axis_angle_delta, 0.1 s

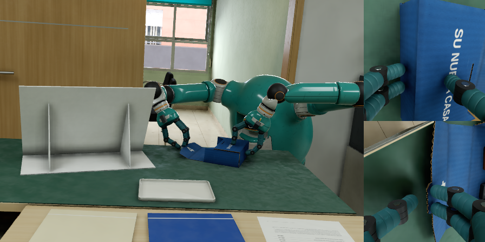R 608 -44 28, -20 51 -83, -30 78 55, 14, tips 0 -16 146, 12 15 147, -12 15 147. L 531 179 55, 17 -42 -89, 32 -83 45, 45, tips 0 32 145, 12 -30 146, -12 -30 146. Base. Camera 1769 898 447, -76 -62 -21, -64 77 6

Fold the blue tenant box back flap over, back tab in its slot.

right position: -0.2 1.0 -0.4; rotation: 0.99 0.08 0.10 0.3; gripper: 1.4; thumb: 0.0 0.0 0.0; index: 0.0 0.0 0.0; middle: 0.0 0.0 0.0
left position: -0.1 0.1 -1.5; rotation: 0.78 0.62 -0.05 2.5; gripper: 3.0; thumb: 0.0 -0.8 -0.1; index: 0.0 0.0 0.0; middle: 0.0 -0.1 0.0
base: 0.0 0.0 0.0
